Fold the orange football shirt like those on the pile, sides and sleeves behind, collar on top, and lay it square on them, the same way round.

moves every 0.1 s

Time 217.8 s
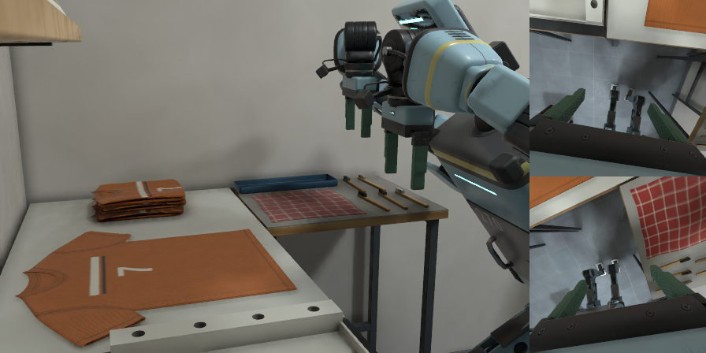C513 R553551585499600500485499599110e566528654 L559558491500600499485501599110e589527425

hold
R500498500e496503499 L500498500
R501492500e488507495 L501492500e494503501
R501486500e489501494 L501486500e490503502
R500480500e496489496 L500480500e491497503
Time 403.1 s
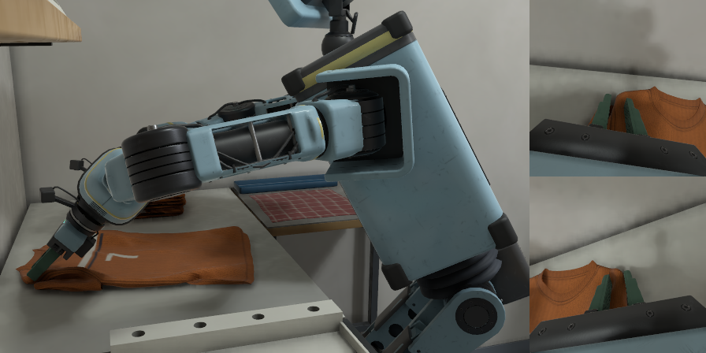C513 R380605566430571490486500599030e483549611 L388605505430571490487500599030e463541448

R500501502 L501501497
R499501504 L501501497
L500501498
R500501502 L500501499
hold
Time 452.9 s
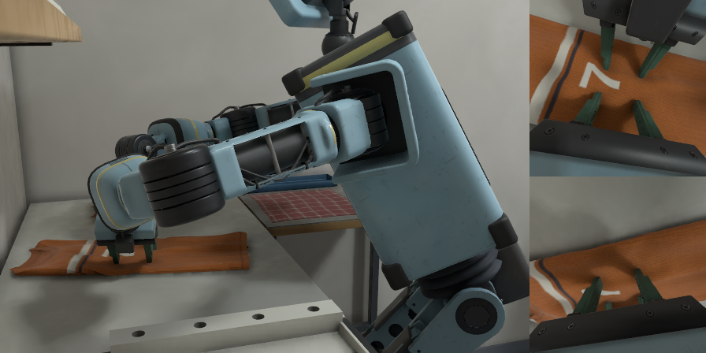C513 R429608546502597474600500508056e484552614 L430609531495582557600500508056e471545436

R498502500500500500490 L498502500500500500490
R498502500 L498502500500500500500
R498502500500500500495 L498502499500500500490
R497502500 L497502499
R497502500500500500495 L497502500
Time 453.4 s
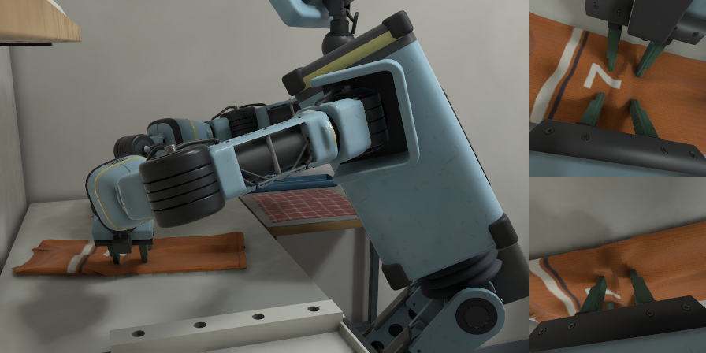C513 R428608546502597474600500508037e483552613 L429609531495582557600500508046e471545436

R497502500 L498502500500500499490
R497502501500500500495 L498502500499500500490
R497502501 L498502500499500500496
R497502500500500500496 L498502499500500500490
R497502500 L498502499
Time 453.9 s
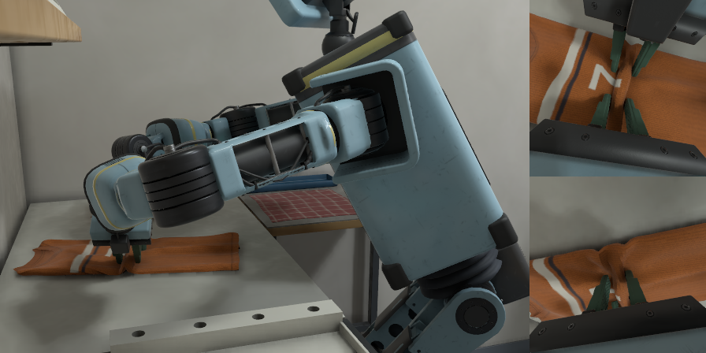C513 R427609546502597474600500508028e483552612 L428609531495582558600500508026e471546437

R497502500500500500495 L498502499500500500497
R497502500 L497502500
R497501500500500500495 L497502500499500499495
R497502500 L497502499
R497502500500500500495 L498502499500500500495
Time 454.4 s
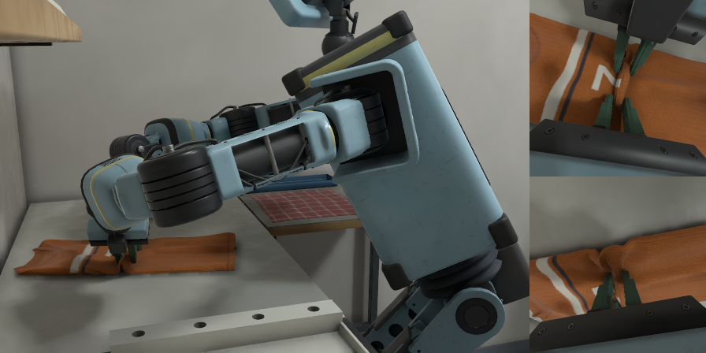C513 R425609546502597474600500508014e483552611 L427609531495582557600500508014e470546438

L498502499
R497502500500500500493 L498502499500500500493
R497502500500500500493 L497502499499500500493
R497501500
L498502500
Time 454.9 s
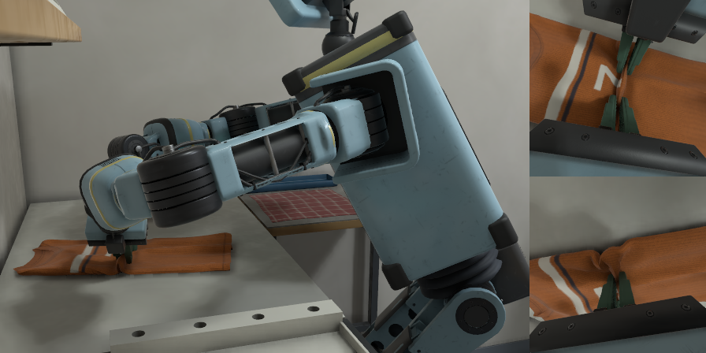C513 R424609546502597474600500508007e483551609 L426609531495582557600500508008e470546438

hold
hold
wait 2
R498497500500501501500 L499497499500500501500
R497491500500501502500 L498491499500500502500
R496483500500500503500 L496483500500500503500
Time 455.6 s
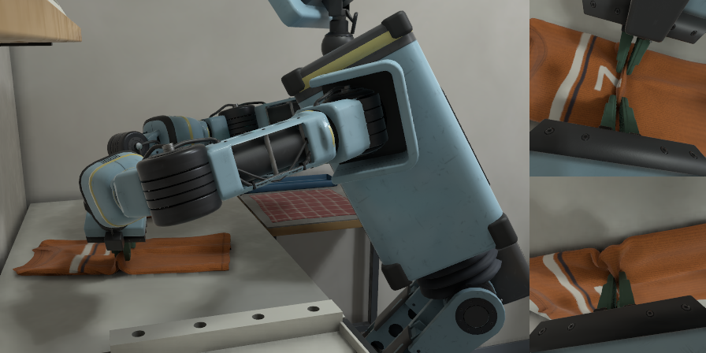C513 R423606546500597474600502508007e483551610 L425606531494582557600502508008e470545437

R495477500500500504500 L495477500499500504500e500488497
R494475500499500505500 L494475499499500505500e500486497
R494476499499500505500 L494476499500500505500
R493476499500500506500 L493476500500500505500
R492476499500500506500 L492476499499500506500
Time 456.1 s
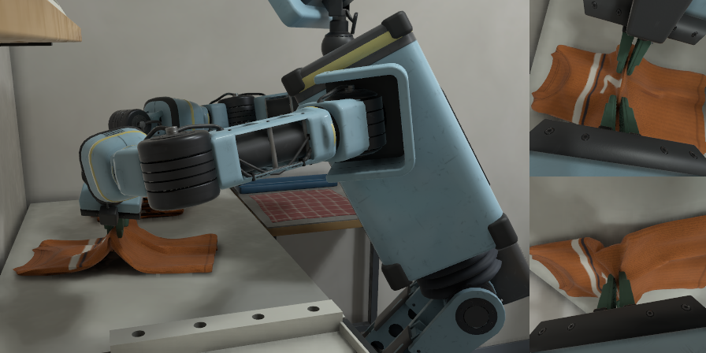C513 R420593546490596474599512508007e482545613 L421593530486581556599512508008e471539436

R491476499499500506500 L491476499499500507500
R490477499499500507500 L490477499499500507500
R488478499499499508500 L488477499499500508500
R487478499499499509500 L487478499499500509500
R485479499499500509500 L486479499499500509500e499490501
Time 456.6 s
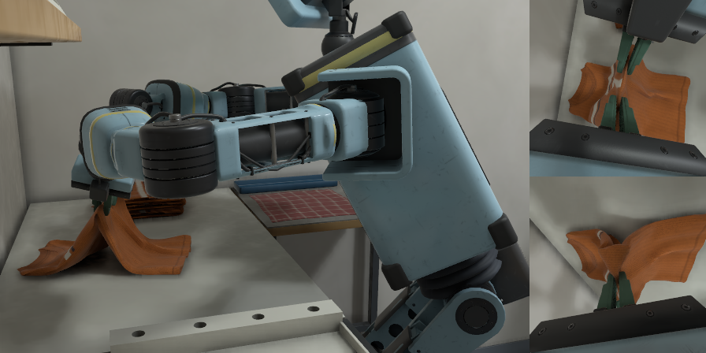C513 R414580545477593472596526508007e481538615 L415581530474579555596526508007e471535435

R484479498499500510500 L484479499499500510500
R484479498499500510500 L484479499499500510500
R486478499499500510500 L486479499499500510500
R488477499499500510500 L489477499500500510500
R491476499499501510500 L491475499500501510500
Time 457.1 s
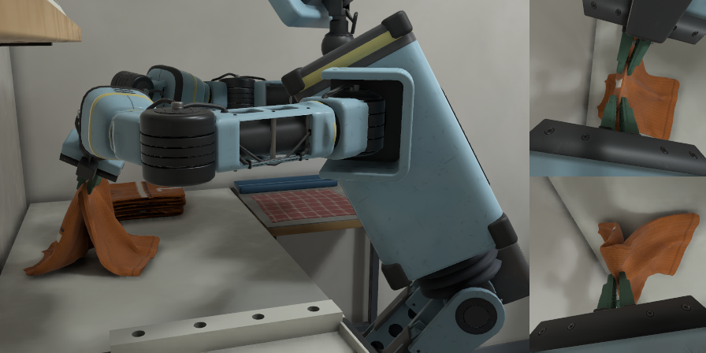C513 R406569545460587471590543507007e481533616 L408569529460574554590543507007e471531435

R493475500500502510500 L493474499500502510500
R495475500501502508500 L495475499500502509500
R496475499501501507500 L496475500501501507500
R497475499501501506500 L497474500501501506500e502491498
R498474500500500505500 L498475500501500505500e501489500
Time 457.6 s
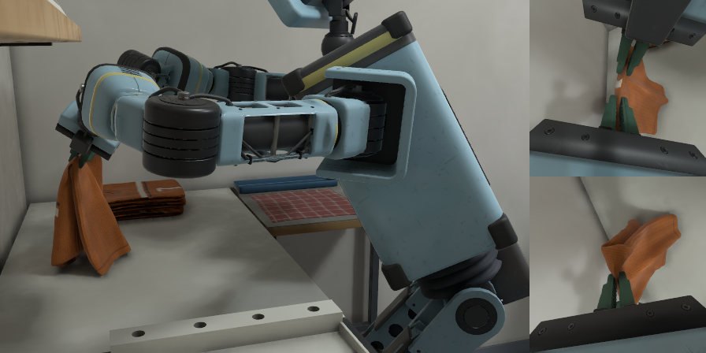C513 R404555544448581473583555506007e481527618 L405555529451567556583556505007e472528434

R498475501501498504500 L499475501501498504500
R498477506501496503500 L499477506501496503500
R498480511501495502500 L499480512501495502500
R498482516501495501500 L500482517501495501500
R498485518501495501500 L501484519501495501500
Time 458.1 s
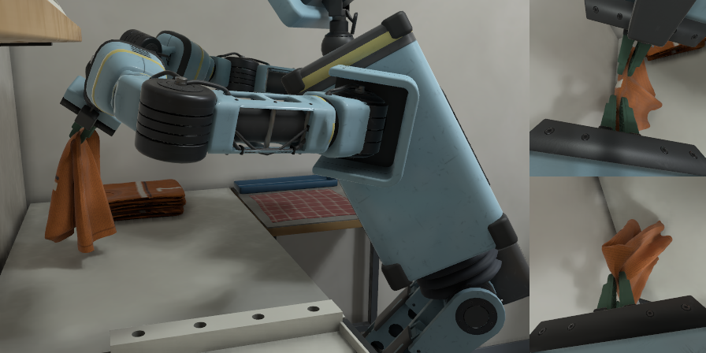C513 R403545549447579471580558512007e482521621 L405545534445564554580558512007e470523437

R498486519500495500500 L501486520501495500500
R498487520500495500500 L502488520501495500500
R498488521501495500500 L502488521501495500500
R498489520501496500500 L502489521500495501500e490488520
R498491517500497500500 L501491517500496501500
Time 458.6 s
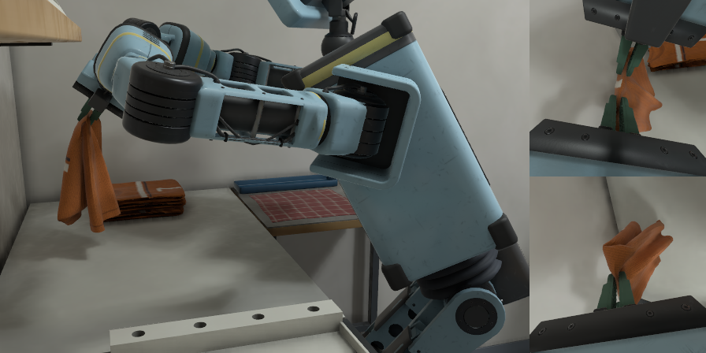C513 R402537560450580467579558520007e484519628 L406538546439563548578559521007e464518447

R499494511500497501500 L501494512
R499497506 L501497506
hold
hold
hold
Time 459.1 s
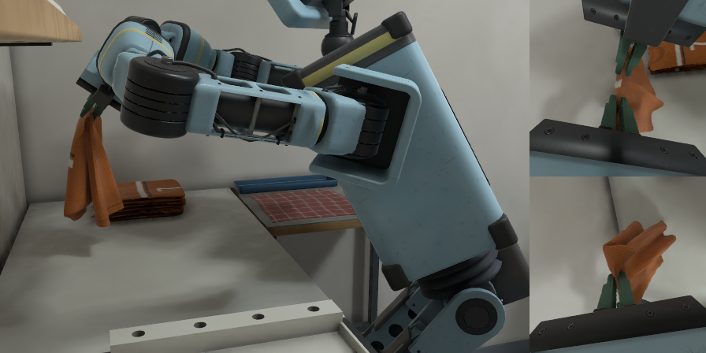C513 R402536563450579466578559522007e484519630 L406536548439563548578559522007e463517450

hold
hold
hold
hold
hold
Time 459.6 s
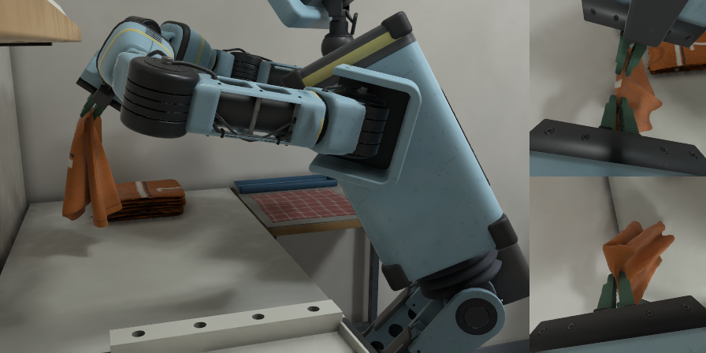C513 R402536563450579466578559522007e484519630 L406536548439563548578559522007e463517450

hold
hold
hold
hold
hold
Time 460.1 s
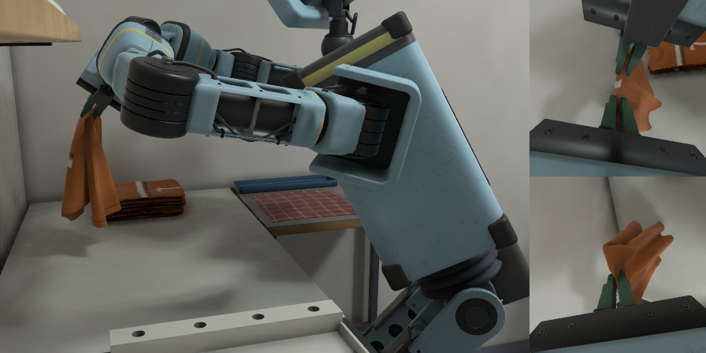C513 R402536563450579466578559522007e484519630 L406536548439563548578559522007e463517450

hold
hold
hold
hold
R497499504 L497499504
R493499510500501501500 L492499510500500501500
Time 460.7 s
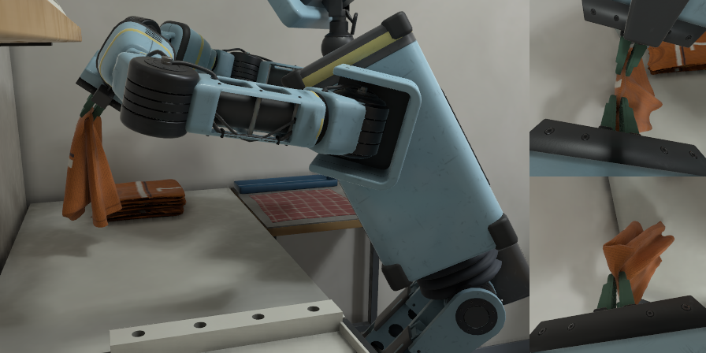C513 R402536563450579466578559522007e484519630 L406536548439563548578559522007e463517450

R488498517500501503500 L488499516500500503500
R485498521500501504500 L485498520500500504500
R483498523500501504500 L484497522500501504500
R483498523500501504500 L484497523500501504500
R484498522500501504500 L484498522500501505500
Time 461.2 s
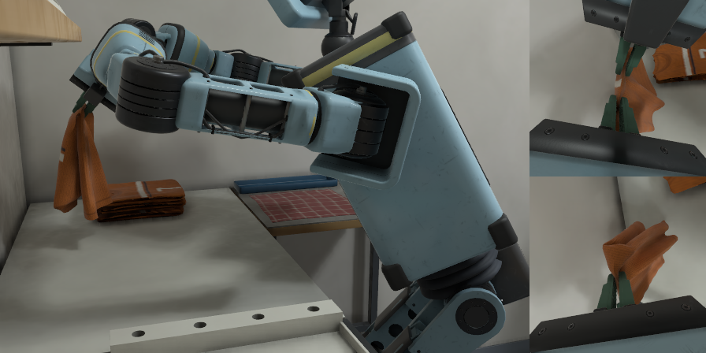C513 R394535574444576467574564521007e485520633 L398535559436559549574564521007e458517461

R484498522500501505500 L484498522500501505500e494498520
R484498523500501505500 L484498522500501505500
R485498523500501505500 L485498523500500505500
R485499523500501504500 L486500523500500504500
R485498523500501504500 L486498523500501504500
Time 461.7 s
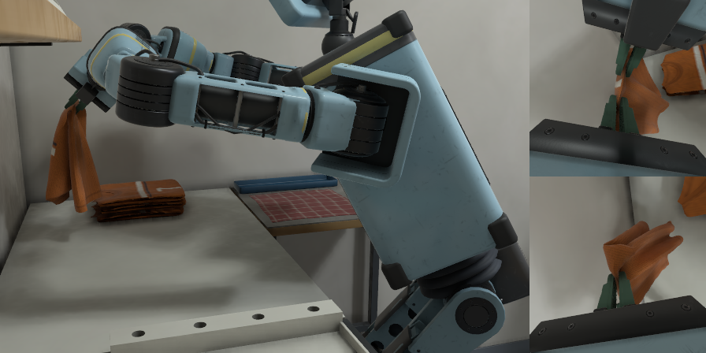C513 R386534586438571468569569519007e486521636 L390535571432554549569569520007e455517474

R486498524500501505500 L486498523500501505500
R487499525500501505500 L487499524500501505500
R487499525500501504500 L488499525500501505500
R488499524500501504500 L488499525500501504500
R488500524500501504500 L489499524500501504500
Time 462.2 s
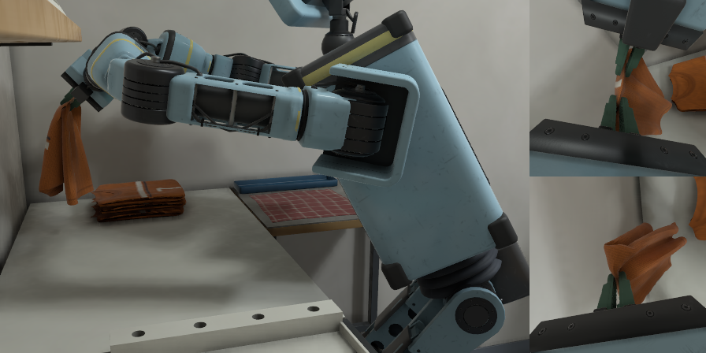C513 R379534599432566468564575518007e486522638 L383534585429549551564575518007e453518488

R488500525500501504500 L489500524500500504500e501498527
R489500525500501504500 L489501525500500504500e502499529
R490501526500501504500 L490501525500501504500
R489501526499501503500 L490501525500501503500
R490503526499501503500 L490503525500500503500
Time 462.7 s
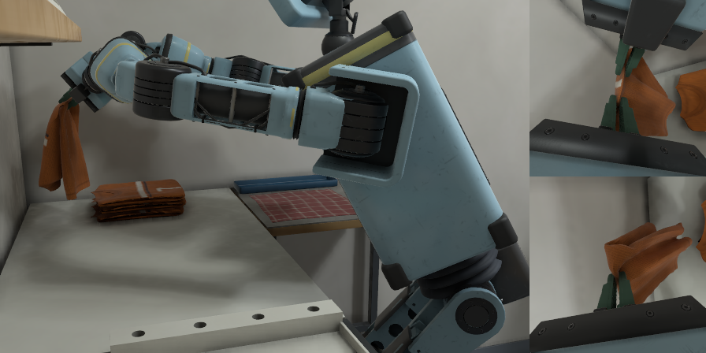C513 R373534613427561469560579517007e486523638 L377535598427545552560578517007e455519503

R491503525500501503500 L491503525500500504500
R492504525500501503500 L492503524499501504500
R494503520500501503500 L494502520499501503500
R496502515 L497502514500500502500
R498501508500500502500 L499501507
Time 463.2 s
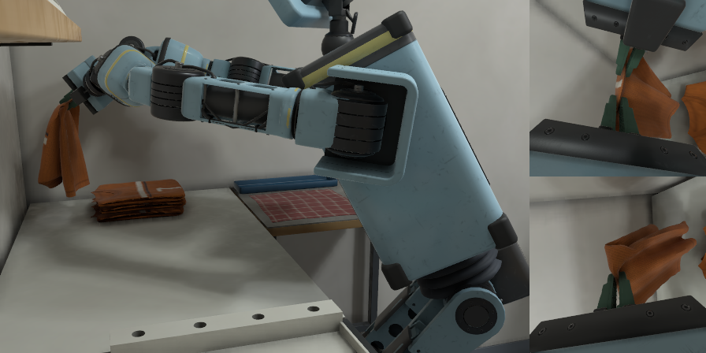C513 R369536625424558470556581515007e486523637 L373537610425541552556581516007e459522519

R499500502500500501500 L500500502500500501500
hold
hold
hold
hold
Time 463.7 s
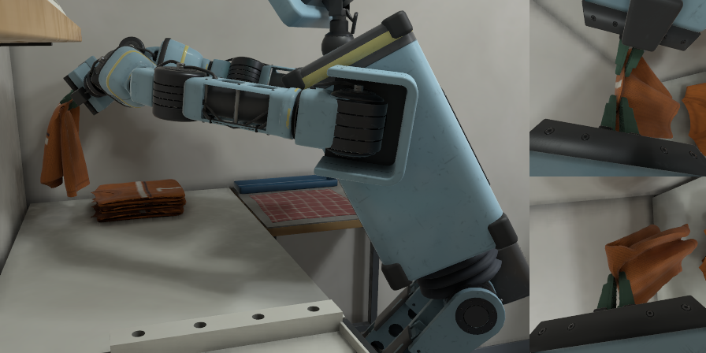C513 R369536625424557470555582515007e486523637 L373537610425541552555582516007e459522520

hold
hold
hold
hold
hold
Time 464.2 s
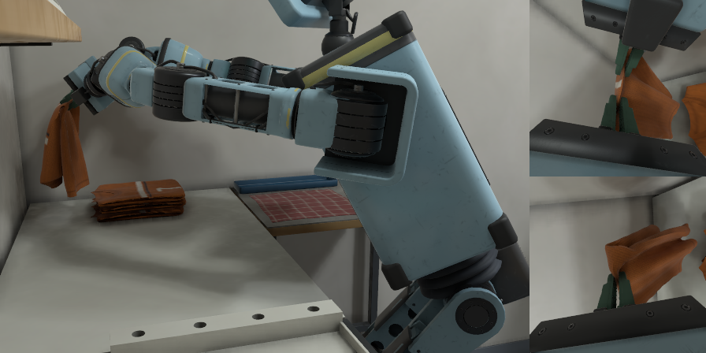C513 R369536625424557470555582516007e486523637 L373537610425541552555582516007e459522520

hold
hold
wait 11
R500503500 L500503500
R500507500 L500507500
R500513500 L500512500
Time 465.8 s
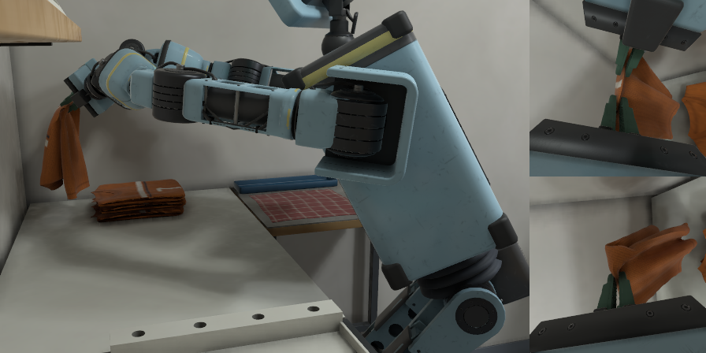C513 R369538625424557470555582516007e486524638 L373538610425541552555582516007e459523520

R500515500 L500515500
R500517500 L500517500
R501517500500500499500 L501517500
R501517500 L502517500500500499500
R502516500500499499500 L503517501501500498500
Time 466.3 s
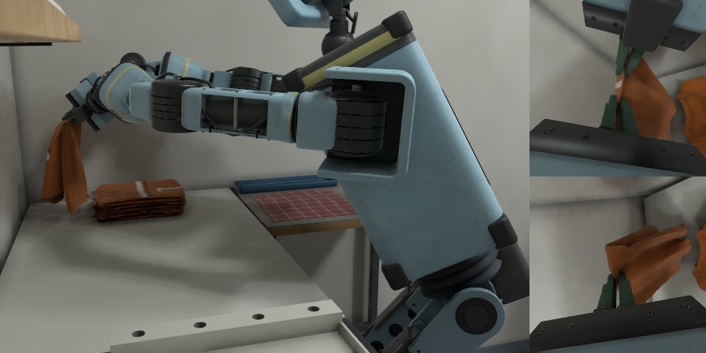C513 R369547625425558470556581516007e487530641 L374548610425541552556581516007e458527518

R506514502501499498500 L506514502501500498500
R512512504501500497500 L511511503501500497500e498501495
R515509504501500497500 L514508504501500497500e498497495
R516506504501500497500 L516505505501500497500e498498496
R516504504501500497500 L516504505e499501494
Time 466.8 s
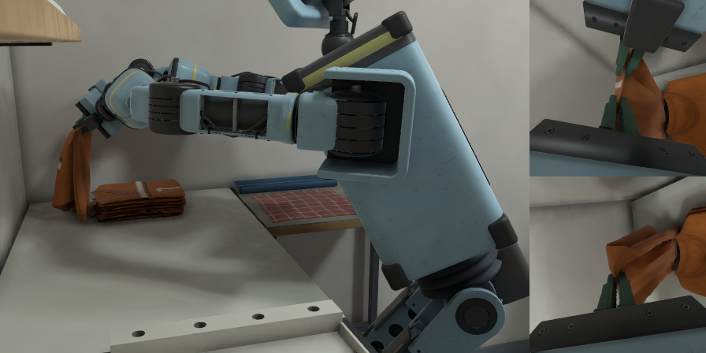C513 R376552627428563471560578517007e491534650 L380553612427544553560578518007e457528516

R516504504 L516504505500501498500
R516504504500500498500 L516503505500501497500
R516503505500500498500 L516502505501500498500
R513501504500500498500 L513501504501500499500
R510501502 L509502502500500499500
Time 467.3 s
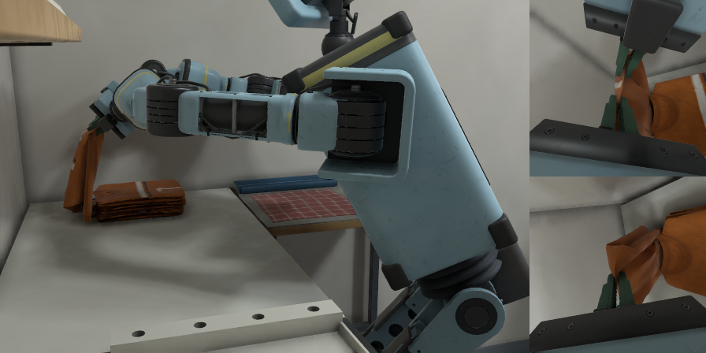C513 R384553629430565471563576517007e496536659 L388554615429546554563576518007e457529514

L505500501500500499500
hold
L500500500
hold
hold
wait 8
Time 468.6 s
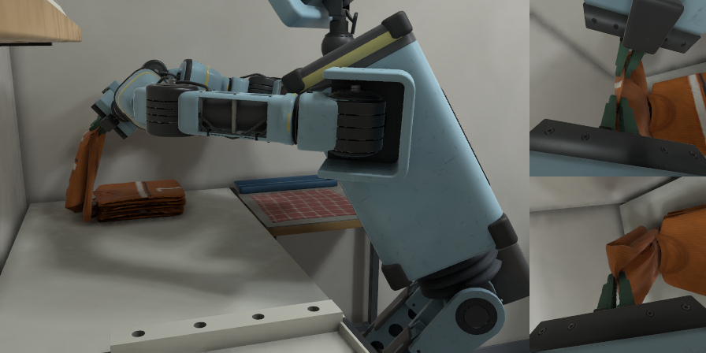C513 R384554629430565471563576517007e497536660 L389554615430547553563575518007e456529514

Re498505498
R500499500e497512495
Re496515493
Re496515492
Re496514492
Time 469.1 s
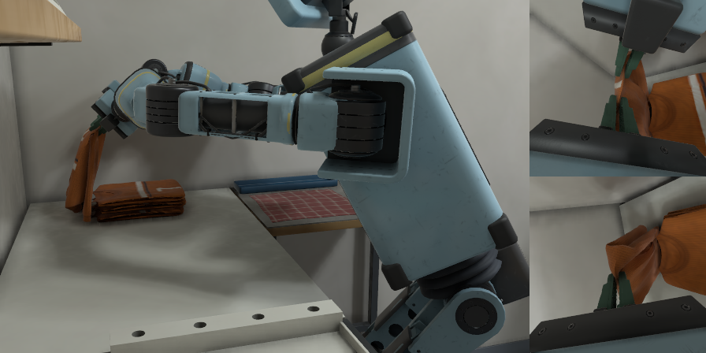C513 R385554629430565471563576517007e496542657 L389554615430547554563575518007e456529514

R500499500e496514491
R500499499501500500500e496513490
Re495513488
R500499500e496511489
hold
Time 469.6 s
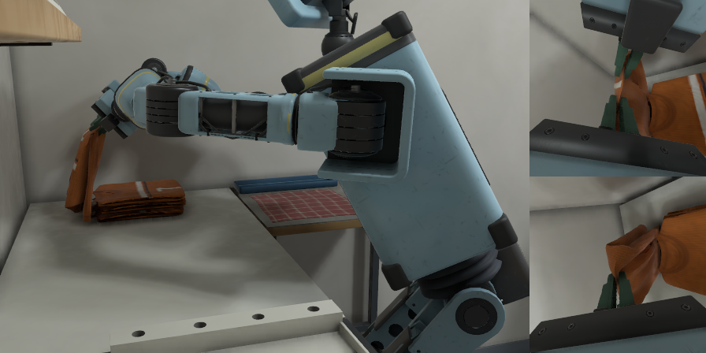C513 R385554629430566471563575518007e494549652 L389554615430547554563575518007e456529514

hold
hold
hold
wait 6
R503500501 L503500501
R507501502500500499500 L507500502501500499500
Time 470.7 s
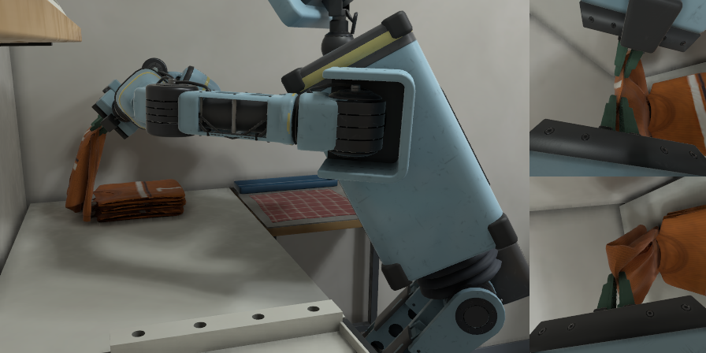C513 R385554630430566472564575518007e494549652 L390554615430547554563575518007e456529514

R511502503500500498500 L512501503501500498500
R514502504501499497500 L515502505501500497500
R515503504501499497500 L515503505501500497500
R515504504501500497500 L515504505501500497500
R515505504501500497500 L515504505501500497500
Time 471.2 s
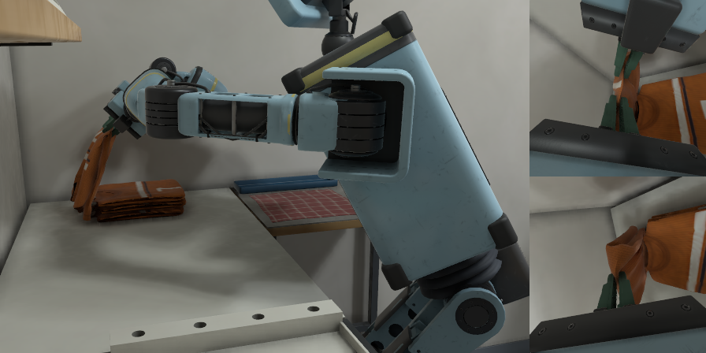C513 R393555632434569472567572519007e498552657 L397556617432549554567571519007e456530514

R515505504501500497500 L516504505501500497500
R515506504500500497500 L516505505501500497500
R515506504500500497500 L515505504501500497500e500498501
R515505504501500497500 L515505505501500497500
R515506504501500496500 L514506504500500497500
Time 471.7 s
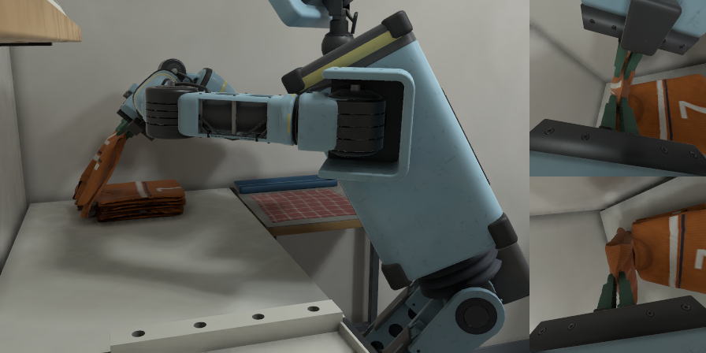C513 R401558634437573473571568520007e502554662 L406558620435552555571567521007e456530514

R514508504501500496500 L515507504501500497500
R514507504501499497500 L514507504501500497500
R514508504501499497500 L513508504501500497500
R513509503500500497500 L513509505501500497500
R512510503500500497500 L513510504501501497500
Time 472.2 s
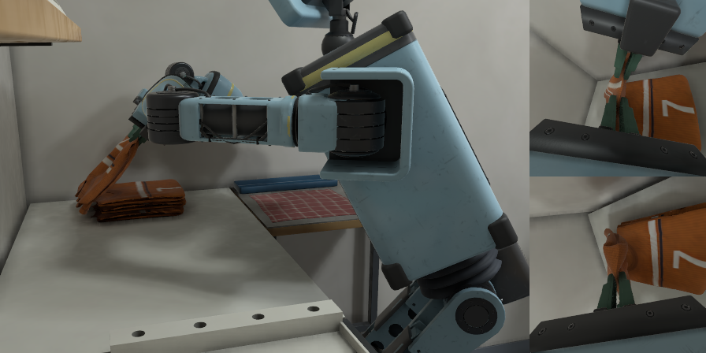C513 R408563636442577474574563521007e507557666 L413563622438555556574563522007e457532515

R512510504501500497500 L513510504501501497500
R512511504501500497500 L512511503501500497500
R512511503501500497500 L512511503501500497500
R512511503501500497500e507508504 L511511503500500497500
R511511503501500497500 L511511503500500497500
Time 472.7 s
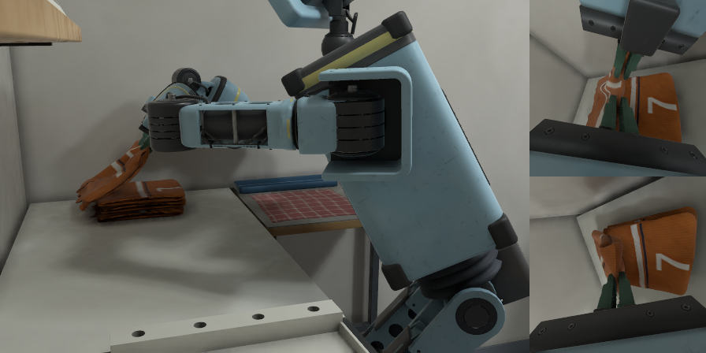C513 R415569638446581475578559522007e511560669 L419569623441557557578559522007e457536516

R509510503 L509510503
R506506502500500499500 L507506502501500499500e501500501
R504504501 L504504501e500499501
hold
L500501500500500499500
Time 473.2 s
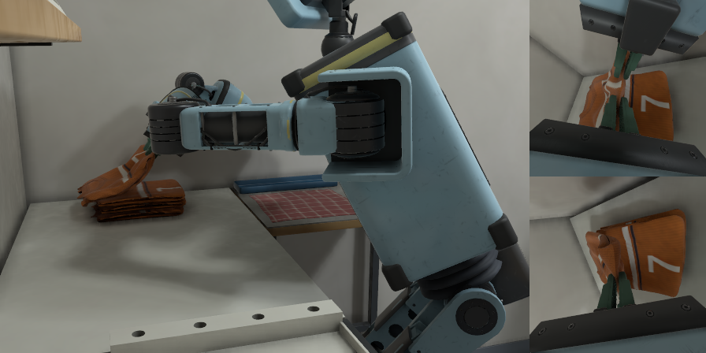C513 R417571639447581476579558522007e513562670 L422571624441558557579558522007e457537516

hold
hold
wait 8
R501502500 L502502500
R503505500500500499500 L504505501
R506508501501500498500 L506508501500500499500
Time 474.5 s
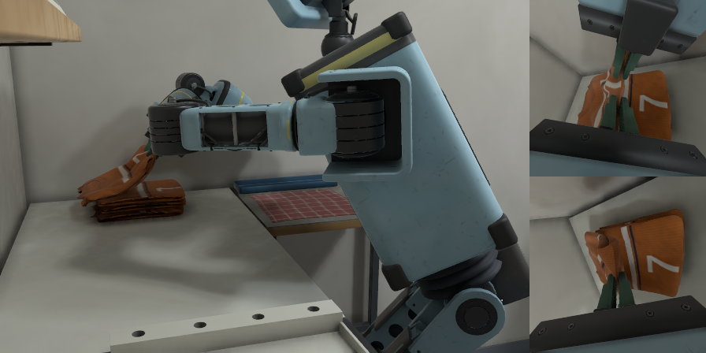C513 R418572639448582476579557522007e514562670 L423573624442558557579557522007e457538516

R508510502501500498500 L507510502501500498500
R509512502501500498500 L508511502501500498500
R509512501500500498500 L509511502501500498500
R509511501500500498500 L509511502500500498500
R509511502500500498500 L509511502500500498500
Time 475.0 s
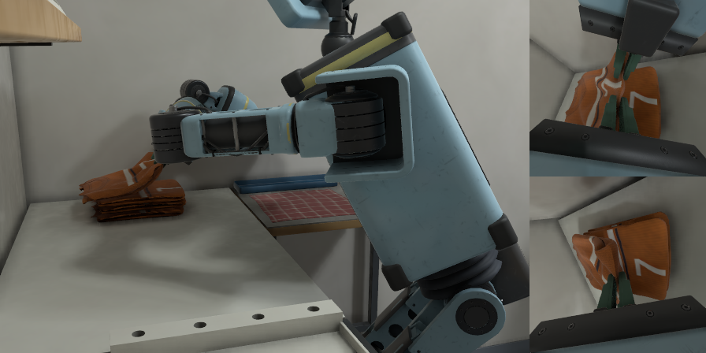C513 R423578639451584477581554523007e517564672 L427578625444560558581554523007e458542517

R509510502501500498500 L509510502501500498500
R509510502501500497500 L509511501501500497500
R509511502 L509511501
R509511502500500498500 L509510502501500498500
R510510502501500498500 L510510502501500498500
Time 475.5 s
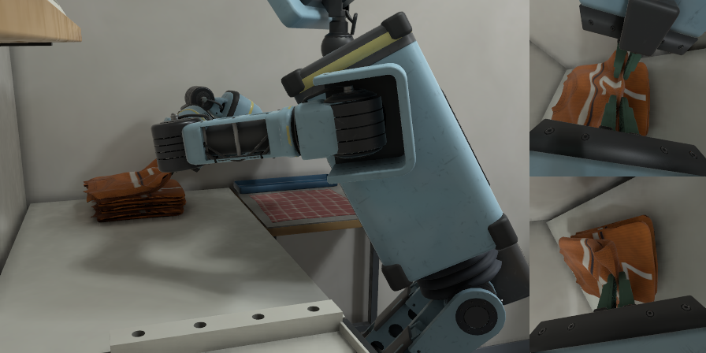C513 R428584641454586478583551523007e521566674 L432584626446561558583550524007e459546518

R510510502501499498500 L510510502500500498500
R510510502501499498500 L510510502500500498500e502503502
R509509502500500498500 L510510503501500498500e502503502
R508508501500500498500 L508508502501501498500
R506506501500500498500 L506506501
